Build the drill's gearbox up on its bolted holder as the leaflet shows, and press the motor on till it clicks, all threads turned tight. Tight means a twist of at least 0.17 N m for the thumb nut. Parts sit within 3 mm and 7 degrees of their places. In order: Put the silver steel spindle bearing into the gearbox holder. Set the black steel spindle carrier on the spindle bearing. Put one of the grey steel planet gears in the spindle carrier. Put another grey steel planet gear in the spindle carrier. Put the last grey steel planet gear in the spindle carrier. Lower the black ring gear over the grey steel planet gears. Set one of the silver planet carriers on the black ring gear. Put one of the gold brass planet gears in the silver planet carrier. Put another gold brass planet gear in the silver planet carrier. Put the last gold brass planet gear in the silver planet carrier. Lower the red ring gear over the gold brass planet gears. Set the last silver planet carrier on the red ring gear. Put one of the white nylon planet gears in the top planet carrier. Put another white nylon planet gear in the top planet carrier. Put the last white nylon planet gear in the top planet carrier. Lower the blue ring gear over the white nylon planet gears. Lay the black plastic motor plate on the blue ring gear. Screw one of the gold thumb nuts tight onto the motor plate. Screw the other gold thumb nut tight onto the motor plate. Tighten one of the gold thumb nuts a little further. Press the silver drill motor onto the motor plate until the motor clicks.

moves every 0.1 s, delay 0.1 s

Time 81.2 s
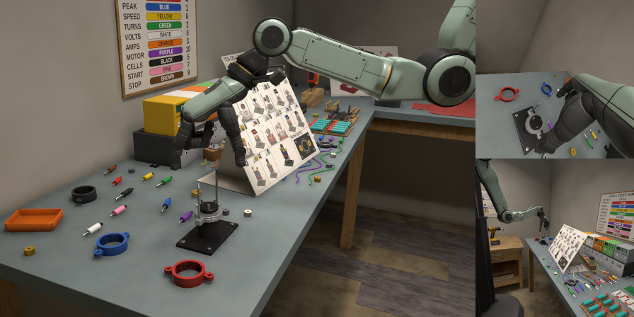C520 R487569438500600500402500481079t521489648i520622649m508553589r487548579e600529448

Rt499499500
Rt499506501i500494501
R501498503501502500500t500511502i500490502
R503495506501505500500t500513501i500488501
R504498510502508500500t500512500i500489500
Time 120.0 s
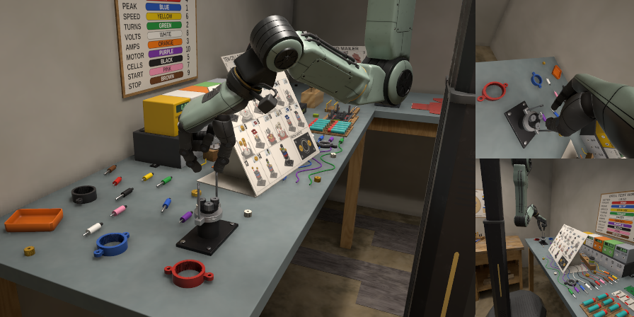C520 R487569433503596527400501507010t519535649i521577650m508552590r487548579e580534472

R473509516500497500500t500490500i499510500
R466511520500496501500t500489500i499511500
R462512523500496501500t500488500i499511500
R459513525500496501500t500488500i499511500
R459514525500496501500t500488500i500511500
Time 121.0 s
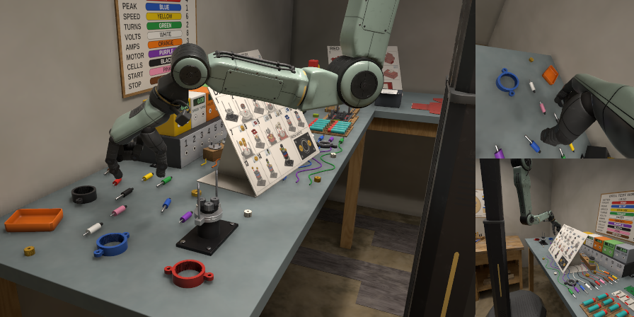C520 R446583458500596527400502493047t519511649i520601650m508552590r487548579e562534465

R459514525500496501500
R459514525500496501500
R458513525500495502500
R459513525500495502500
R462512524500496501500
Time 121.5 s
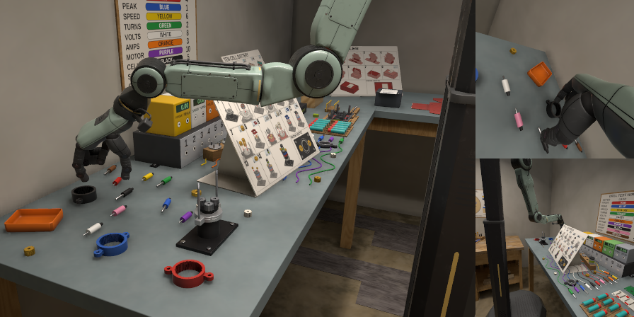C520 R420592473497596527401501484047t519510649i520601650m508552590r487548579e537527467

R466510521500497501500
R474508515500498501500
R483506510500498501500
R491502504
R498500501
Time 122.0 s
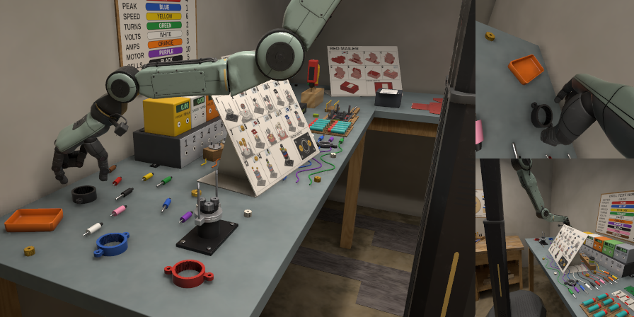C520 R407596481496596526402501480047t519510649i520601650m508552590r487548579e522520471

hold
hold
R499507500501500501500
R499514500
R500515500
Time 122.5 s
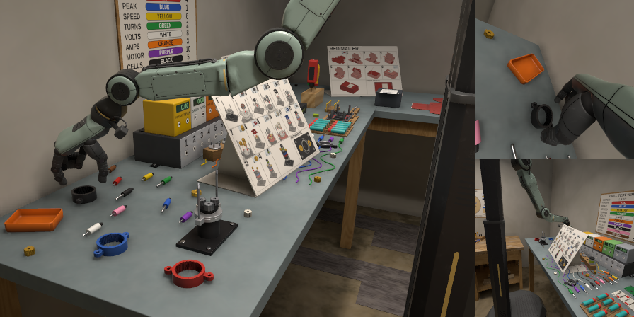C520 R407598481495596527402500480047t519510649i520601650m508552590r487548579e522520470

R500514500
R500513500
R500511500
R500507500
hold
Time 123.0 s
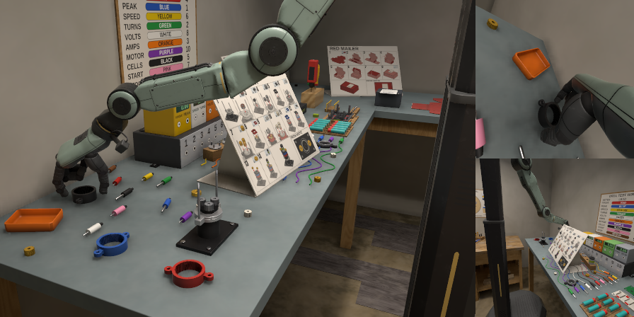C520 R407605481495596527402500480047t519510649i520601650m508552590r487548579e519518471

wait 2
Rt500503500
Rt500506500i500496500
Rt500509500i500493500
Rt500511500i500490500
Rt500511500i500489500
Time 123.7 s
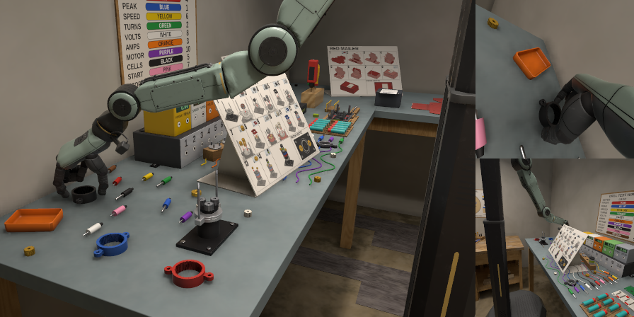C520 R407605481495596527402500480038t519517649i520596650m508552590r487548579e519519471

Rt500500499i500499500
Rt501502499i501497499m500500498r500500498
Rt501505499i501494499m500499496r500500496
hold
Rt500508499i500492499m500500496r500500496
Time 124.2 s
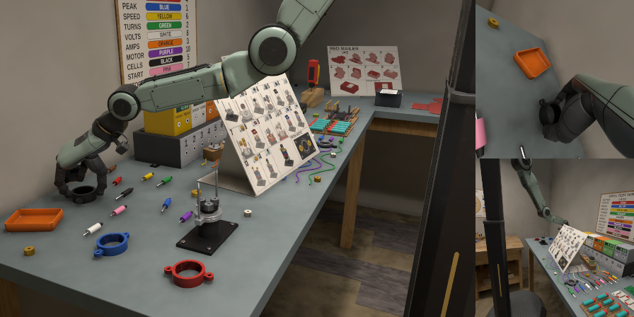C520 R407605481495596527402500480033t520520648i520593650m508552588r487548578e519519471

R501499500m500500496r500500497
R500495500m500500496r500500497
R500491500i501492499m500500496r500501497
R500489499m500500496r500501497
R500489497
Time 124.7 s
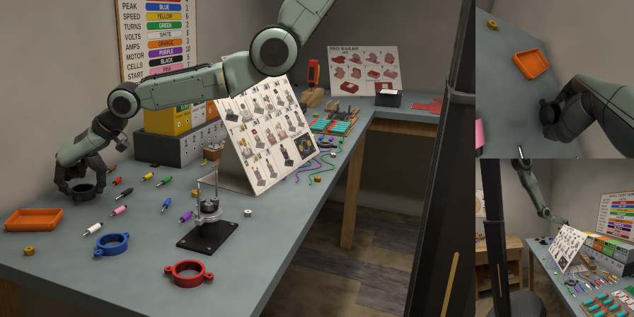C520 R407603481495596527402500480032t520521648i519592650m508552582r487549572e520519471

R500487491500498500500m500500497r500501497
R502485483500497500500
R503485471500495500500m500501498r500501498
R504486462500493500500r500502499
R504487457500492500500
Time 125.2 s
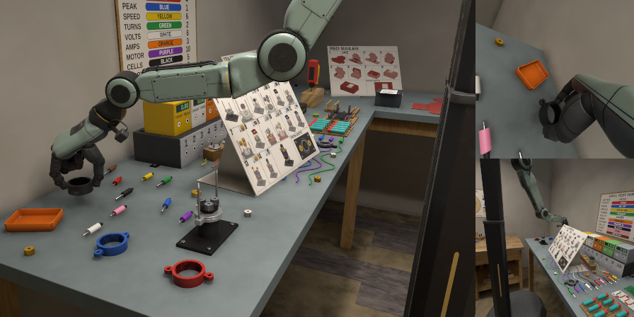C520 R408596473493596527403500476032t520520648i520592650m508552577r487550568e524522468

R504489454500492500500m500501499
R504490453500492500500
R504490453500492499500
R505491453500492499500
R504491454499492500500
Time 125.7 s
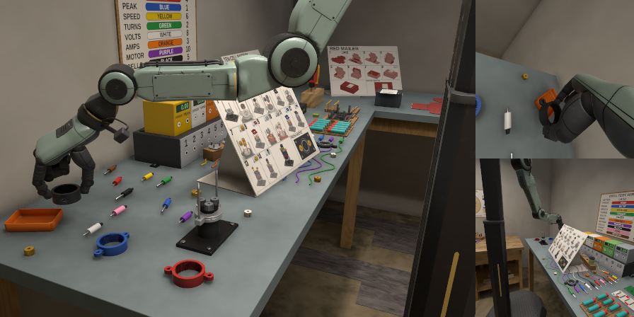C520 R410590445489596526409500460033t520520648i520592650m508554576r487552568e527523459

R504493458499493500500
R504494463499494500500
R503495471499495500500
R502496480500496500500
R501498490
